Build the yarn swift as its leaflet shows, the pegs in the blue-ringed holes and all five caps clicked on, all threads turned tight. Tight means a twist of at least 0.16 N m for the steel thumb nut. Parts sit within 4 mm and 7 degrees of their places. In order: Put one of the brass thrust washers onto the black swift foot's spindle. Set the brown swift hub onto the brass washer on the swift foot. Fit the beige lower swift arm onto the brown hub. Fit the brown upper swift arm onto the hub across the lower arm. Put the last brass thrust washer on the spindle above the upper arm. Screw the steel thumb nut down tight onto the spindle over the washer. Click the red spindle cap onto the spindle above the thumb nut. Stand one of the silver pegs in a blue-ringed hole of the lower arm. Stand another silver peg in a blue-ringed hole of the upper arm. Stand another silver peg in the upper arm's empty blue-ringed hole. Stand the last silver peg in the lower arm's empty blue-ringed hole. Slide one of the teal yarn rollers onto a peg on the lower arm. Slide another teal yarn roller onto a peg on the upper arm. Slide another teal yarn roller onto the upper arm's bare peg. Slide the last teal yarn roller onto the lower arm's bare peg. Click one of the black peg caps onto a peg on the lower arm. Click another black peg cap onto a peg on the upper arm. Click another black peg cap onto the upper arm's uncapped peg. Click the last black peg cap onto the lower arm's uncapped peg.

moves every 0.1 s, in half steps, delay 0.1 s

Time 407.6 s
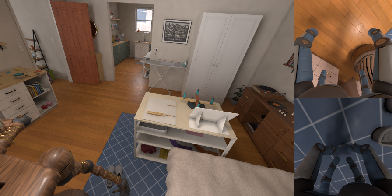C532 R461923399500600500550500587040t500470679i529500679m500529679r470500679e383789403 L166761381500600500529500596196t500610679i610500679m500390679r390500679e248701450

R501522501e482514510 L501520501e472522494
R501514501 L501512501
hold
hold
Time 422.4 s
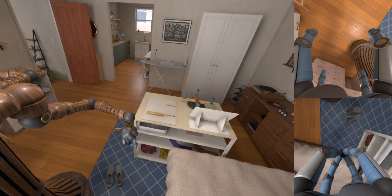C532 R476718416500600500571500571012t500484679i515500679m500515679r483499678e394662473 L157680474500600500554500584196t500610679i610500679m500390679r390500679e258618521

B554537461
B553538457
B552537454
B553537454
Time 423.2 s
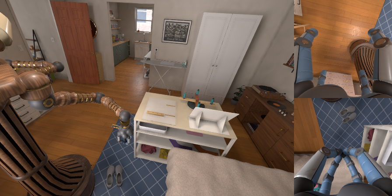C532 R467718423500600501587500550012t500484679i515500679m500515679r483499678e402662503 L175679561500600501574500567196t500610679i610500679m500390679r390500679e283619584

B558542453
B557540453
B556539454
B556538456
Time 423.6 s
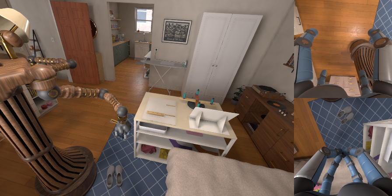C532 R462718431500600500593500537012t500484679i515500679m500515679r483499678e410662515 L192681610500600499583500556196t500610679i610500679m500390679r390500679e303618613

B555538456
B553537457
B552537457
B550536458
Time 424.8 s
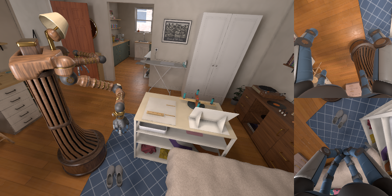C532 R455718445500600500600500502012t500484679i515500679m500515679r483500678e436662543 L265680706500600500597500524196t500610679i610500679m500390679r390500679e369618671

B529522476
B525520479
B522517481
B519515483
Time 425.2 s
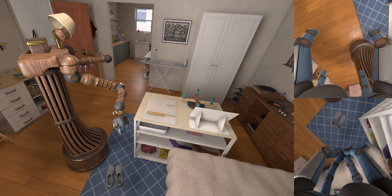C532 R454718448500600500600500495012t500484679i515500679m500515679r483499678e442662547 L283680723500600500599500517196t500610679i610500679m500390679r390500679e384618680

B517513486
B513510489
B509507492
B506504495
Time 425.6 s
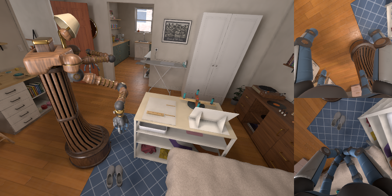C532 R454718450500600500600500491012t500484679i515500679m500515679r483499678e445662549 L294680731500600500599500513196t500610679i610500679m500390679r390500679e391618684

hold
B502501500
B505502500
B509504500
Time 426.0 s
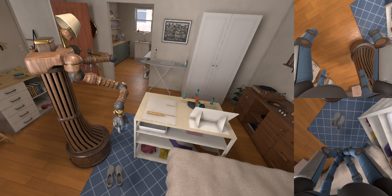C532 R454718450500600500600500491012t500484679i515500679m500515679r483499678e446662550 L296679732500600500599500512196t500610679i610500679m500390679r390500679e393618685

B513506500
B517508500
B521510500
B525512500
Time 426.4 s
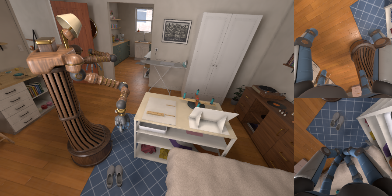C532 R459718456500600500600500491012t500484679i515500679m500515679r483499678e450662557 L300680738500600500599500512196t500610679i610500679m500390679r390500679e398619691

B528514500
B531515500
B534516500
B538517501
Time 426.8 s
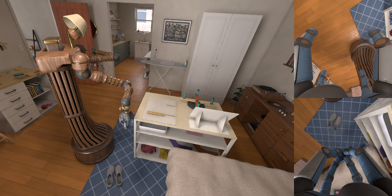C532 R467718466500600500600500490012t500484679i515500679m500515679r483499678e460662568 L309680748500600500599500512196t500610679i610500679m500390679r390500679e408619702

B541519501
Rt499515491m501485491 B543521500
B545522499
B547522500
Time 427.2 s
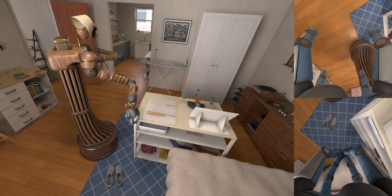C532 R481718482500600500600500491012t500484679i515500679m500515679r483500678e473662585 L322680764500600500599500512196t500610679i610500679m500390679r390500679e420619719

B550522499
B553521497
B554522497
B554525501
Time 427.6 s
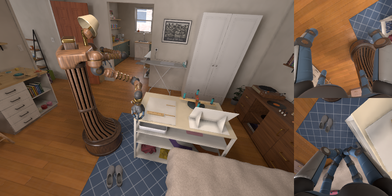C532 R494718498501600501600499490012t500484679i515500679m500516679r483500678e487662606 L336678780500600501599499512196t500610679i610500679m500390679r390500679e437620736

B553527502
B552527502
B551527501
B553525503
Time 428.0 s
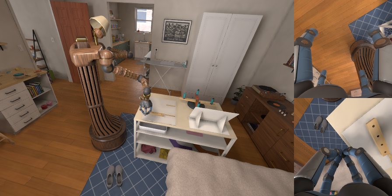C532 R512717521500600500600500490012t500484679i515500679m500516679r483500678e503662625 L355680804500600500599500511196t500610679i610500679m500390679r390500679e453620757

B555524505
B554523503
B550523498
B547522497
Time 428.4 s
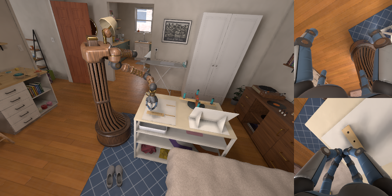C532 R531718541500600500600500491012t500484679i515500679m500516679r483500678e522662643 L371680822500600500599500513196t500610679i610500679m500390679r390500679e469619777

B545522499
B543522500
B541522500
B539521499
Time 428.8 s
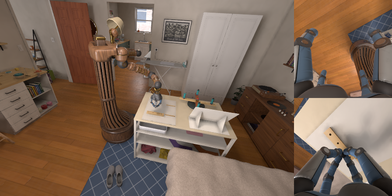C532 R543718558500600500600500491012t500484679i515500679m500516679r483500678e535662660 L384680839500600500599500512196t500610679i610500679m500390679r390500679e482619794

B537518500
B535516500
B532514500
B528513500
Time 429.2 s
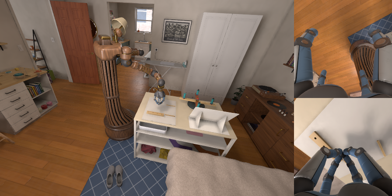C532 R555718571500600500600500491012t500484679i515500679m500516679r483500678e546662672 L395680853500600500599500512196t500610679i610500679m500390679r390500679e494619806

B523511500
B519509501
B515507501
B512505501
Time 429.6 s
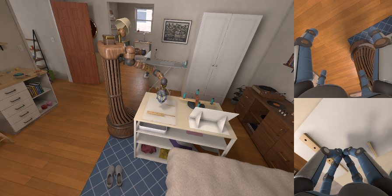C532 R561718580500600500600500491012t500484679i515500679m500516679r483500678e553662680 L403680862500600500599500512196t500610679i610500679m500390679r390500679e500619815

B508504501
hold
hold
hold
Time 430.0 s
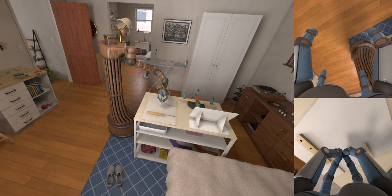C532 R564718582500600500600500491012t500484679i515500679m500516679r483500678e554662682 L404680864500600500599500512196t500610679i610500679m500390679r390500679e501619816

hold
hold
hold
hold
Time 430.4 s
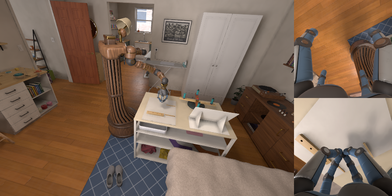C532 R564718582500600500600500491012t500484679i515500679m500516679r483500678e554662682 L404680864500600500599500513196t500610679i610500679m500390679r390500679e501619816

hold
hold
R500516497
R499528496
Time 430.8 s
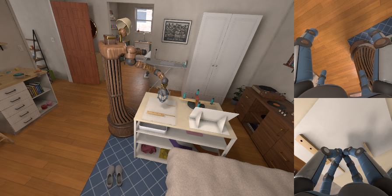C532 R563719582500600500600500491012t500484679i515500679m500516679r483500678e554663682 L404680864500600500599500512196t500610679i610500679m500390679r390500679e501619816

R500538494
R500544494
R500550494
R501550496e486510517
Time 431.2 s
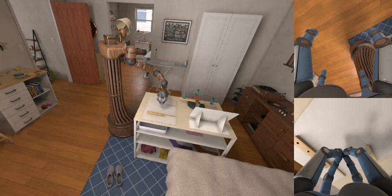C532 R563728581500600500600500491012t500484679i515500679m500516679r483500678e551667682 L404680864500600500599500512196t500610679i610500679m500390679r390500679e501619816

R500548497e487508518
R503546497e486510517
R503542497e486510517
R504534499e487506518
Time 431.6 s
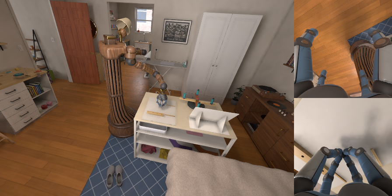C532 R562737581500600500600500491012t500484679i515500679m500516679r483500678e550670681 L404680864500600500599500512196t500610679i610500679m500390679r390500679e501619816

R503528500e490502518
R501522499
R503518497
R503514497
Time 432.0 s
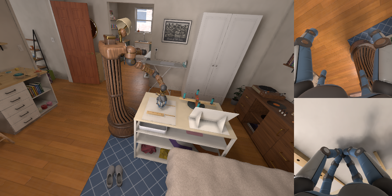C532 R562741581500600500600500491012t500484679i515500679m500516679r483500678e549672681 L404680864500600500599500512196t500610679i610500679m500390679r390500679e501619816

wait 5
R504504499
hold
hold
hold
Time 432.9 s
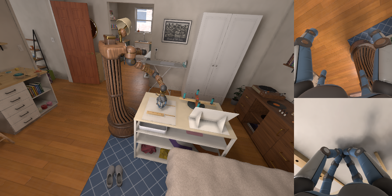C532 R562742581500600500600500491012t500484679i515500679m500516679r483500678e548672681 L404680864500600500599500512196t500610679i610500679m500390679r390500679e501619816

hold
R503506497
R503508497
hold
R503508500t499514492i483498490m502485492r516498491
R503508500
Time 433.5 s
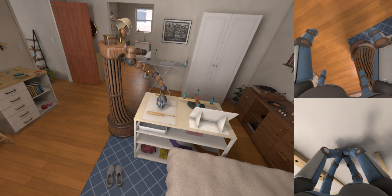C532 R562742581500600500600500491012t500484679i515500679m500516679r483500678e548672681 L404680864500600500599500512196t500610679i610500679m500390679r390500679e501619816

R504508499t499515492
R504508499t499515491
R503510497
hold
R503504500
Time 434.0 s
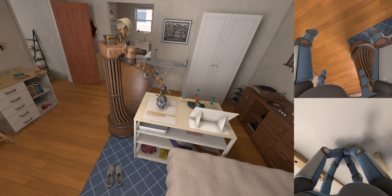C532 R563743581500600500600500491012t500484679i515500679m500516679r483500678e548673681 L404680864500600500599500512196t500610679i610500679m500390679r390500679e501619816

hold
hold
R503506497
hold
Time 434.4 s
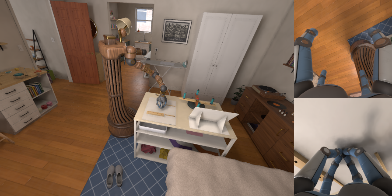C532 R563743581500600500600500491012t500485679i515500679m501516679r483500678e548673681 L404680864500600500599500512196t500610679i610500679m500390679r390500679e501619816

hold
Rt499510494i488499493m501489494r511498494
R503504497t500503498i496500498m500497498r503499498
Rt500499500i501500500m500501500r499500500
Rt500499500i501500500m500501500r499500500
Rt500499500i502500500m500502500r498500500
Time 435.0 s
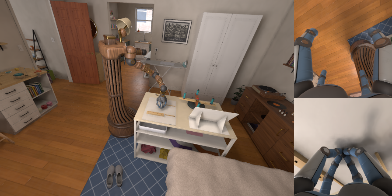C532 R563743581500600500600500491015t500483679i516500679m500517679r482500679e548673681 L404680864500600500599500512196t500610679i610500679m500390679r390500679e501619816

Rt500498500i502500500m500502500r498500500
Rt500494500i507500500m500507500r494500500
Rt500491500i510500500m500510500r491500500
Rr493500500
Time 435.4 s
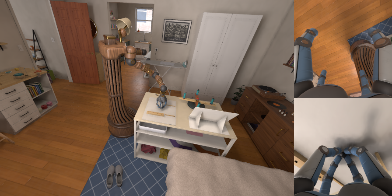C532 R563743581500600500600500491027t500476679i523500679m500523679r476500678e548673681 L404680864500600500599500512196t500610679i610500679m500390679r390500679e501619816

hold
hold
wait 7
R503502500
hold
